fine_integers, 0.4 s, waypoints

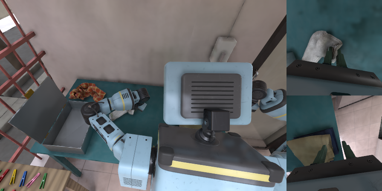R 428 -263 903, 0 0 -100, 2 -100 0, 49. L 496 346 738, 11 33 -94, -27 -90 -35, 14. Base. Camera -107 202 1569, 67 8 -74, 14 -99 2
42832,-26349,90309,-31368,-244,-65,4915,49578,34562,73826,-27573,4084,-849,1367,0,0,0

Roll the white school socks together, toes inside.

42854,-26357,90305,-31367,-243,-65,4915,49680,34829,73857,-27281,4075,-942,1297,-21,13,-1
